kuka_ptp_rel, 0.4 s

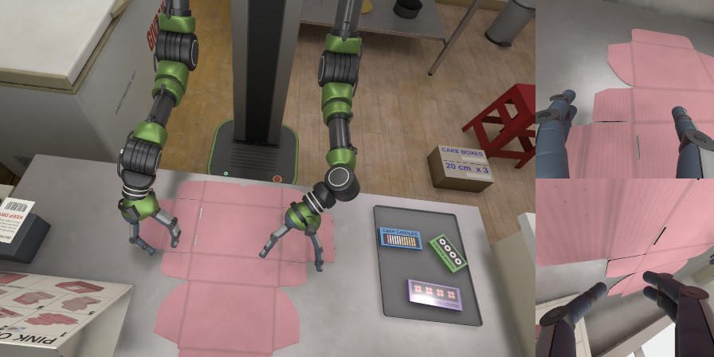R joints 1 20 70 -13 -49 -86, 739 -186 834, 55 49 -68, -36 87 34, 49, tips 0 -34 146, 12 33 147, -12 33 147. L joints 3 20 66 60 -61 49, 738 151 837, 70 -12 -70, -7 -99 10, 126, tips 0 75 145, 12 -74 147, -12 -74 147. Torso joints 644. Base. Camera 984 46 1624, -52 2 -85, -9 99 8

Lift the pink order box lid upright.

R: PTP_REL {A1 0.02, A2 0.48, A3 -3.67, A4 -0.43, A5 3.47, A6 1.11}
R: GRIP(49.6)
L: PTP_REL {A1 -0.03, A2 0.70, A3 -3.81, A4 1.62, A5 1.76, A6 -3.08}
